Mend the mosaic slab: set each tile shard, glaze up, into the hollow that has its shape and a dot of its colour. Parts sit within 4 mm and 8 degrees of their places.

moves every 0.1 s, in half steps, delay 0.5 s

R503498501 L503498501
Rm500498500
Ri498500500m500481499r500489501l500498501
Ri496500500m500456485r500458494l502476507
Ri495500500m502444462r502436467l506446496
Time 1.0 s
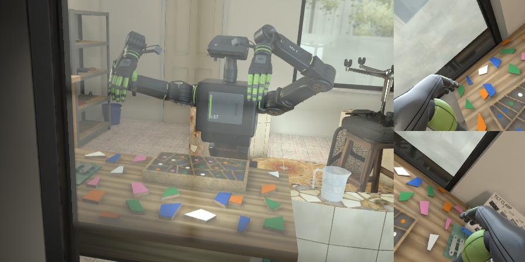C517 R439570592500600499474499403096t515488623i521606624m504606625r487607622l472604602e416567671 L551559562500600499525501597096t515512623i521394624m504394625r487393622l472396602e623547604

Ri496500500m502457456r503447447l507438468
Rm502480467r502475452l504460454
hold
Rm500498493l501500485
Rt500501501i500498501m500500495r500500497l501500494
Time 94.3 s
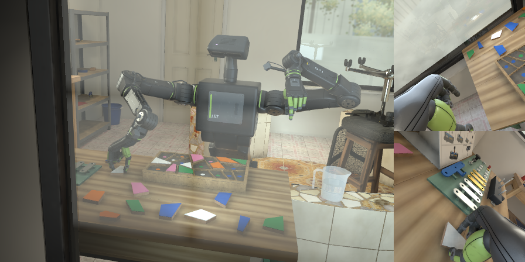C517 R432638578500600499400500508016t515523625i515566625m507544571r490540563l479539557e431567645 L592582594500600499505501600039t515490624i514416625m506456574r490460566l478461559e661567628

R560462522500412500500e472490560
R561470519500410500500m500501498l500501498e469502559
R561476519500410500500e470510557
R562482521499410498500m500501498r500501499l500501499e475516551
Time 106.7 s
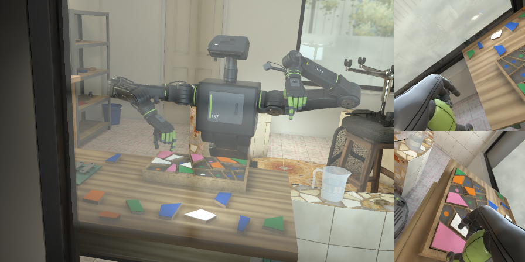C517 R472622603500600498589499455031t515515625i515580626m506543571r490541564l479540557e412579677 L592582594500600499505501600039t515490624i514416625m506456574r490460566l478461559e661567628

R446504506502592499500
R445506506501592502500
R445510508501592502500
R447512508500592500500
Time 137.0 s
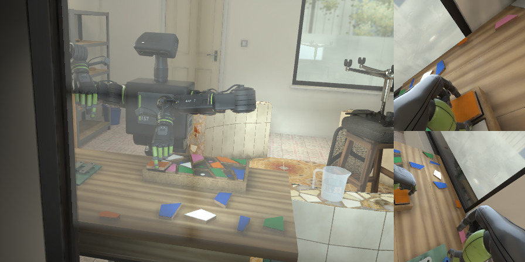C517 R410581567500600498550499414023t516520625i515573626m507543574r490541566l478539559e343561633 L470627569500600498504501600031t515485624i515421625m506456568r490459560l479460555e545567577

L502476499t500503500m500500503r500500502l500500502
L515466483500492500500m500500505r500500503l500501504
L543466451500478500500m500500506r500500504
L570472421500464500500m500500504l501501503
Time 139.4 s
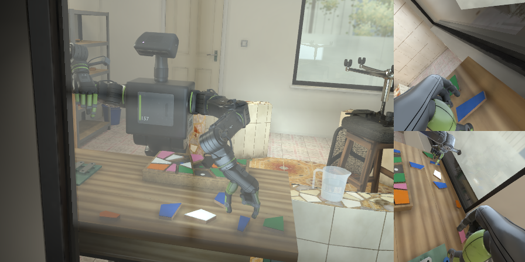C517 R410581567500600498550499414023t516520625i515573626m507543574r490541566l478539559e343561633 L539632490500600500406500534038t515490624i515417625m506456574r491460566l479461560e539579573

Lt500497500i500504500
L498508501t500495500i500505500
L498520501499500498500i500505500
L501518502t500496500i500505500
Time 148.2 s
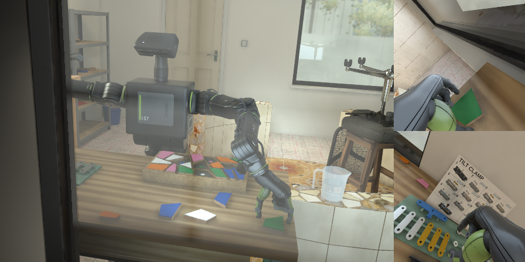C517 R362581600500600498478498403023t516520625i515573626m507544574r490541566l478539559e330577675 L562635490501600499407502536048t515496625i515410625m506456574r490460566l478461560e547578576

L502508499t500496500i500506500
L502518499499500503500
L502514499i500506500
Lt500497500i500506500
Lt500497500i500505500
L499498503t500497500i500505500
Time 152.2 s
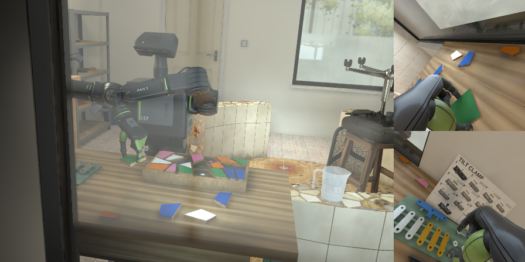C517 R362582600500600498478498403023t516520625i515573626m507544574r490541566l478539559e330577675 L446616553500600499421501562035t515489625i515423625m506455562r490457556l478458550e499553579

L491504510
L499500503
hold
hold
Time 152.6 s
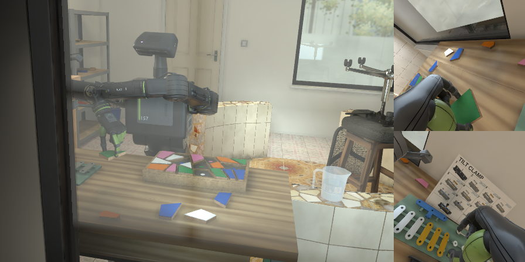C517 R362582600500600498478498403023t516520625i515573626m507544574r490541566l478539559e330577675 L428616563501600499424501565035t515489625i515423625m506455562r490457556l478458550e482560582

hold
hold
hold
L504496500
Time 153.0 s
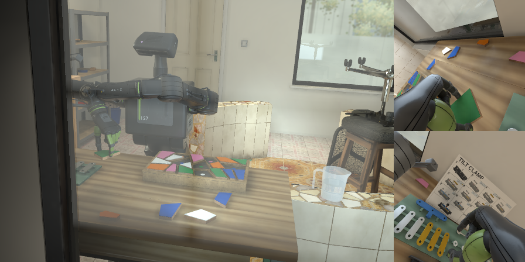C517 R362582600500600498478498403023t516520625i515573626m507544574r490541566l478539559e330577675 L423617566500600499425500566035t515489625i515423625m506455562r490457556l478458550e479561583

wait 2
Lt502487499
hold
B500500502
B499500510
B498501522
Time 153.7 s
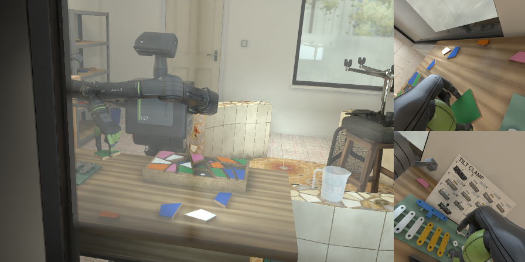C517 R362582600500600498478498403023t516520625i515573626m507544574r490541566l478539559e330577675 L423617566500600499425500566035t515489625i515423625m506455562r490457556l478458550e479561583

B496501534
B495502544
B494502553
B493502561
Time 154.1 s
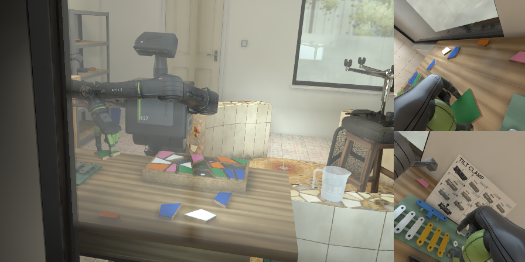C517 R362582600500600498478498402023t516520625i515573626m507544574r490541566l478539559e330577675 L423617566500600499425500566035t516489625i515423625m506455562r490457556l478458550e479561583

B492502568
B492502573
B491502577
B491503579
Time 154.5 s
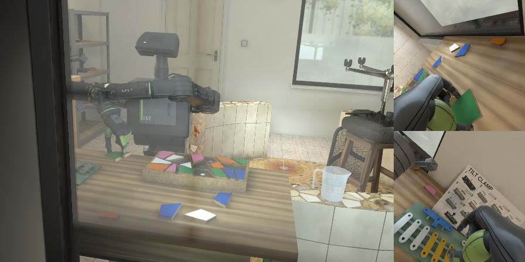C517 R371582590500600498489498401023t516520625i515573626m507544574r490541566l478539559e331577664 L436617563500600499418500557035t516489625i515423625m506455562r490457556l478458550e488561586

B491503579
B492502577
B492502574
B492502569
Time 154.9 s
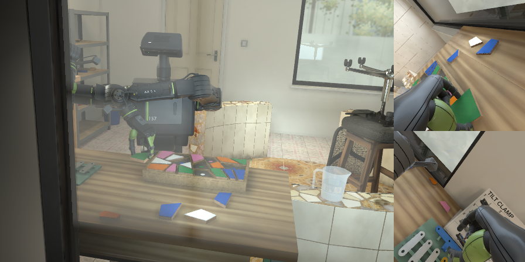C517 R391582576500600498510498401023t516520625i515573626m507544574r490541566l478539559e336577641 L460617563500600499408500539035t516489625i515423625m506455562r490457556l478458550e505561596

Lt499487499 B493502562
B494502554
B495502545
B496501535
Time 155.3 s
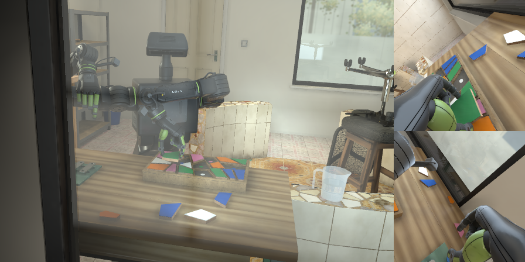C517 R417582565501600498533498406023t516520625i515573626m507544574r490541566l478539559e348577615 L486617568500600499401500516035t516489625i515423625m506455562r490457556l478458550e523561611

B497501524
Lt502487499 B498500512
hold
hold
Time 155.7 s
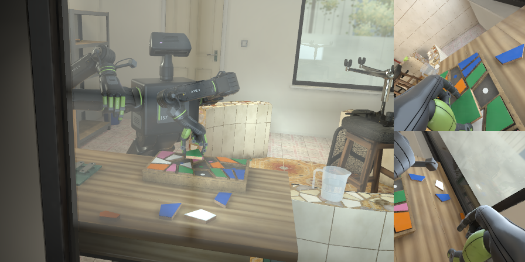C517 R437582561501600498549498413023t516520625i515573626m507544574r490541566l478539559e362577597 L505617576500600499400500499035t514489625i515423625m506455562r490457556l478458550e534561626

hold
hold
L501500504
L501516504
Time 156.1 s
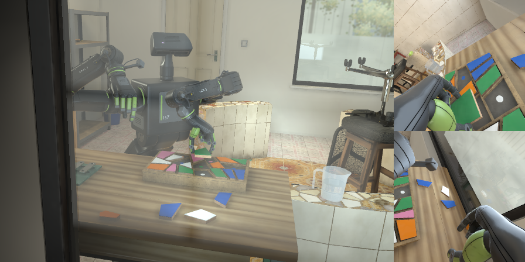C517 R444582560501600498554498416023t516520625i515573626m507544574r490541566l478539559e368577590 L511617580500600499400500492035t515489625i515423625m506455562r490457556l478458550e538561632

L501534504
L501538504
L501532504
L501516504e500520494
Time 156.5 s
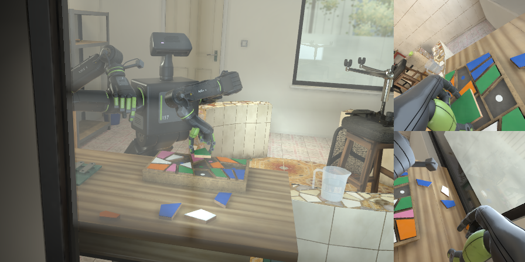C517 R444582560501600498554498416023t516520625i515573626m507544574r490541566l478539559e368577590 L511617580500600499400500493035t515489625i515423625m506455562r490457556l478458550e538561632

hold
hold
hold
L499502503500498500500t500489499i501511499
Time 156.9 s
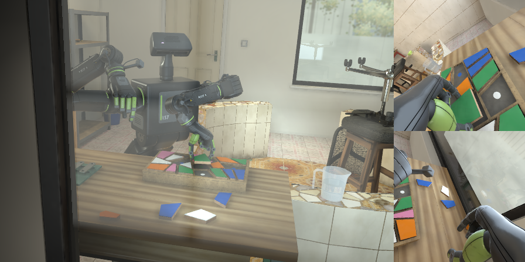C517 R444582560501600498554498416023t516520625i515573626m507544574r490541566l478539559e368577590 L511623580500600500400500493035t515489625i515423625m506455562r490457556l478458550e539564631

L499506503t501491499i501509499
L499506503t500493499i500507499m500500501r500500501l500500501
L501502502t500494499i500506499m500500502r500501502l501501502
L501500504t500495500i500505499m500501503r500501503l501501503
Lt500495500m500501504r500501503
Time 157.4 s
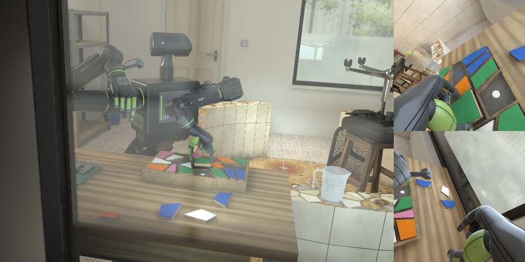C517 R444582560501600498554498416023t516520625i515573626m507544574r490541566l478539559e368577590 L511626580500600500400500492035t515489625i515423625m506455562r490457556l478458550e539567631

Lt500496500i501504500m500501504r500501503l500501502
Ll500501502
R498500501t500495500i500505500 Lt500497500i500503500
R489508494500506500500t500493500i500507500 L501498502499500498500t500499500i500501500m500500499r500500499l500499500
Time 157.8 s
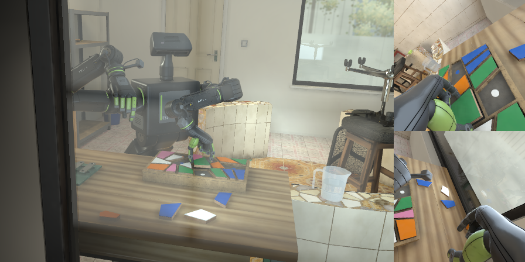C517 R444582560501600498554498416023t516520625i515573626m507544574r490541566l478539559e368577590 L511627580500600500400500492036t515490624i514423625m506455563r490457557l478458551e539568631

R478518481500514500500 Lt500501500i500499500m500500498r500499499l500499499
R458538463501524502500 L499496503t500503500i500497500
R443554447501532502500 L499494503t500504500i500497500
R433564438500538500500 L501482502t500501500i500494500m500500503r500500502l500500501
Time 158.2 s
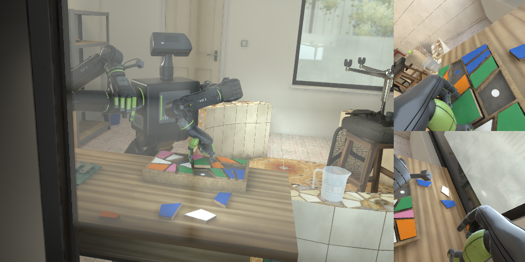C517 R444582560501600498554498416023t516520625i515573626m507544574r490541566l478539559e368577590 L511627580500600500400500492036t515490624i515422625m506456568r490459560l478460554e539568631

R427568434500540500500 L504466505t500499500m500500505l501502503
R427572434498542501500 L518442519500504500500m500500506r500500503l501501504
R427574434498542501500 L535424534500510500500m500500505
R430574435498540501500 L554414546500516500500t500499500r500500502l500500502e560440545
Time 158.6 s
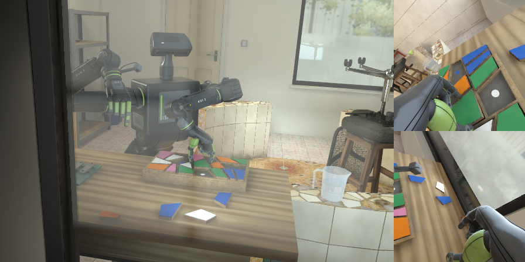C517 R439586555501600499546499411033t515514625i515580626m507544574r490541566l478539559e366580593 L511627580501600499400501492037t515491624i515421625m506456566r490458559l478459554e538568631

R430578435498540501500 L565410556500518500500m500500502r500500502l500500502e562416566
R433580438498538501500 L566412560500518500500e550392586
R438578445498536501500 L564416559500520500500r500501501e534388598
R448570456498530501500 L563420557502518499500r500501501e531408602
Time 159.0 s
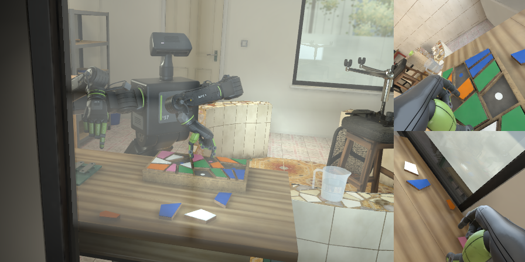C517 R425600542501600500522500402033t515513625i515580626m507544574r490541566l478539559e360587600 L511622581501600500400501492041t515492624i515416625m506457570r490458561l478460556e540564632

R461562466498522501500 L562426555502518499500e526426599
R479544480498512501500 L554438546503514501500r500501501e514440591
R492530490498506501500 L543450539501512502500e511460573
R499514496 L530466527500508500500
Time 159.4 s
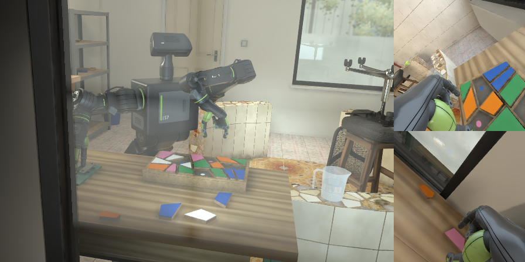C517 R409619526500600500489500401033t515513625i515580626m507544574r490541566l478539559e358589603 L525602592501600499400501505040t515491624i515416625m506457574r490458564l479461559e554547646

L520478518499506498500
L510490509
L503496503
hold
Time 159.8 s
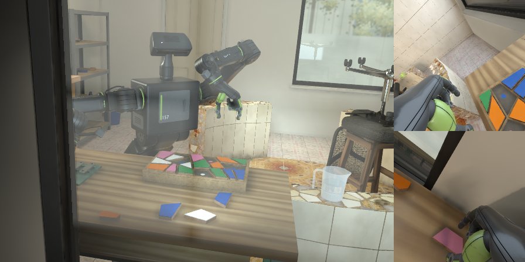C517 R400633518500600500472500404033t515513625i515580626m507544574r490541566l478539559e358588602 L537586603501600499402501518040t515491624i515416625m506457574r490459565l479460559e559529668

hold
hold
hold
R501496504
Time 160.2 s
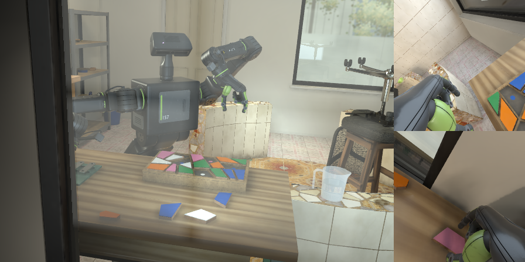C517 R399635517500600499471499404033t515513625i515580626m507544574r490541566l478539559e359588602 L542581608501600499403501523040t515491624i515416625m506457574r490460566l479460559e562527676

R503496503
hold
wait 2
R499512503t500507500i500495500
R499522503
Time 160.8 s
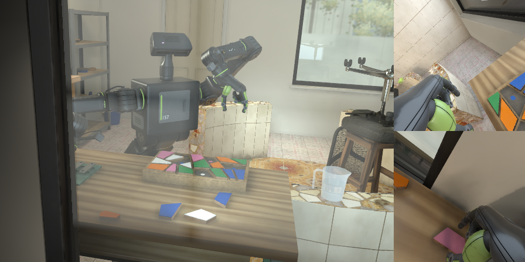C517 R400635517500600499471499404033t515513625i515580626m507544574r490541566l478539559e359588602 L541581608501600499403502523040t515491624i515416625m506457574r490460566l479460559e562527675

R499518503i500495500
Rt500505500i500494500
Ri500494500
Rt500504500i500494500
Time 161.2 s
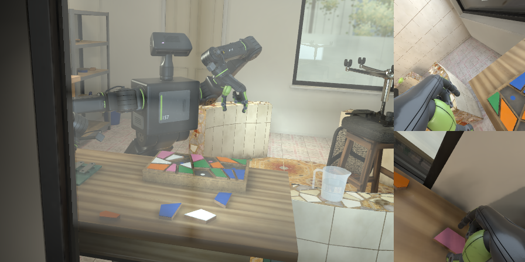C517 R400635517500600499471499404033t515513625i515580626m507544574r490541566l478539559e359588602 L541581608501600499403502523040t515491624i515416625m506457574r490460566l479460559e562527675

Rt500501500i500498500
Rt500504499i501495499m500500499
Rt500509498i501491498m500500497r500500497l501501498
Rt500512497i501488497
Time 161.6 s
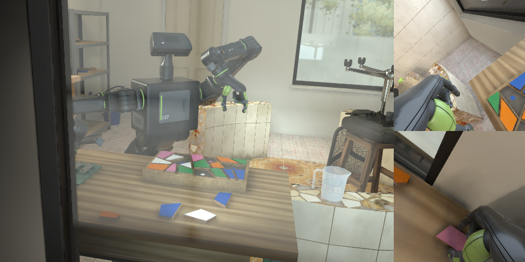C517 R400638517500600499471499404024t516520625i515574626m507544574r490541566l478539559e359588602 L541581607501600499403502523040t515491624i515416625m506457574r490460566l479460559e562527675

Rm500500497r500500497l501501497
R501494504t501512497i501488497m500500497r500500497
R507480506500496500500t501512498m500500497r500500497l500500498
R517464511500492500500m500500497r500500497l500500498
R542448526500480500500
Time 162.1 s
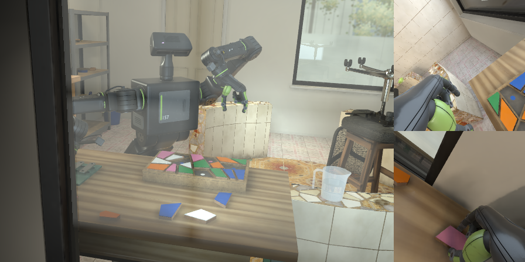C517 R400638517500600499471499404020t515522624i516571626m507544573r490541566l478539559e359588602 L541581608501600499403502523040t515491624i515416625m506457574r490460566l479460559e562527675

R570442543500466500500m500500497r500500497l500501498e498508507
R591446557500456500500e500508500
R600454564500450500500
R606464568502448499500m500500497r500501498l500501498
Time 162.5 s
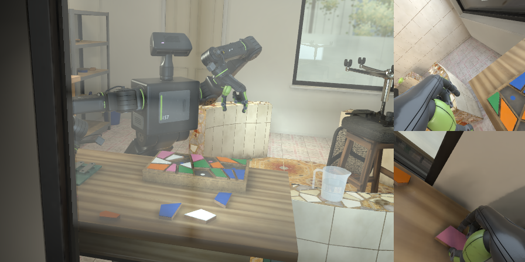C517 R400638518500600499472499404019t515522624i515570625m507544570r490541562l479540556e358589603 L541581607501600499403502523040t515491624i515416625m506457574r490460566l479460559e562527675

R608470568501446497500
R610474569501446497500
R608478570502446499500m500501499r499501499l500500499
R611480571500446500500
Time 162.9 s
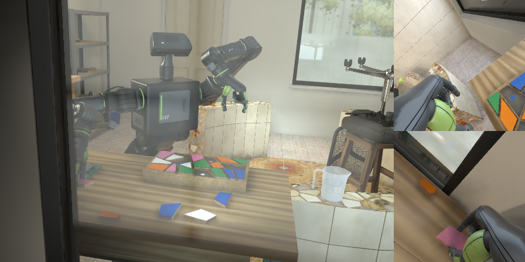C517 R410627524500600499490499401019t515522624i515570625m507544567r490541559l479540554e358589603 L541581608501600499403502523040t515491624i515416625m506457574r490460566l479460559e562527675

R611482571500446500500
R609486571502444499500
R608488570502444499500e549468449
R609490571501446497500e557462448
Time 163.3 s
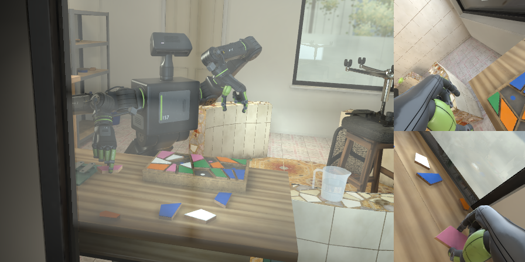C517 R436620541501600499533499406019t515522624i515570625m507544563r490541557l478542552e361587599 L541581608501600499403502523040t515491624i515416625m506457574r490460566l479460559e562527675

R611492571501446497500e569462445
R609496571500446500500e583466444
R611498571499446498500e591468447
R610502569501446497500
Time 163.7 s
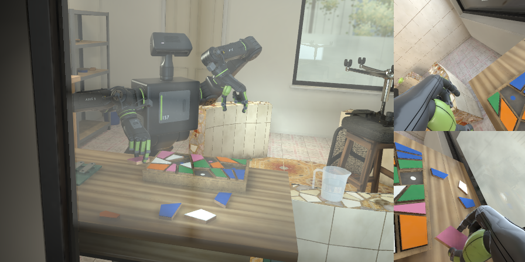C517 R459616556500600499568499427020t515522624i515570625m507545563r490542556l478542551e369582589 L542581608501600499403502523040t515491624i515416625m506457574r490460566l479460559e562527675

R608506570502446499500
R606512568499448498500
R601518566499450498500e613500471
R586524557501458497500e598504481
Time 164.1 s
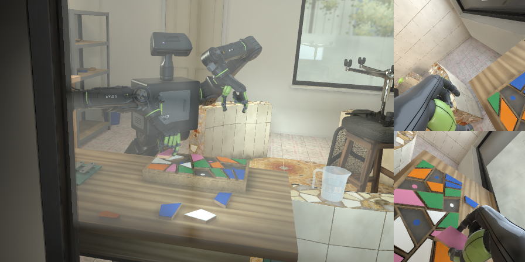C517 R482615571500600499592500460020t515522624i515570625m507545563r490542556l478542551e384574577 L542582607501600499403502523040t515491624i515416625m506457574r490460566l479460559e562527675

R566530543501468497500
R540530525499480498500
R518524512499490498500
R506514504
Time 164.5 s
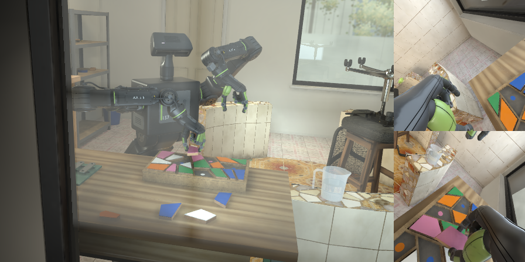C517 R503617584500600499600500494020t515522624i515570625m507545563r490542556l478542551e407570568 L542581607501600499403502523040t515491624i515416625m506457574r490460566l479460559e561527675

hold
hold
hold
hold
